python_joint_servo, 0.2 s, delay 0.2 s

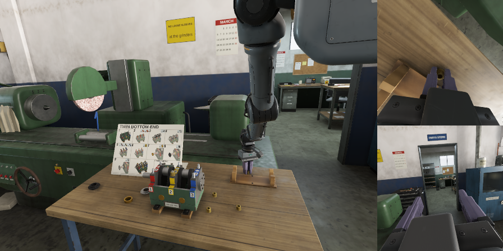R joints 20 54 -64 125 55 -19 23, 535 -207 1333, 97 16 19, 14 -98 10, 80. L joints 25 1 25 38 21 -60 3, 483 376 815, -1 1 -100, 69 -72 -1, 17. Torso joints 677. Base. Camera -499 127 1370, 82 51 -28, 51 -86 -5
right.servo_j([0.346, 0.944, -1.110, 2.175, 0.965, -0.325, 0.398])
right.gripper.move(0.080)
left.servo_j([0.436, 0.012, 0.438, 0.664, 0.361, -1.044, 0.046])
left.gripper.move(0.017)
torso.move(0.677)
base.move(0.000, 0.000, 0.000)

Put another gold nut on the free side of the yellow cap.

left.servo_j([0.404, -0.004, 0.422, 0.759, 0.391, -1.103, 0.025])
left.gripper.move(0.000)
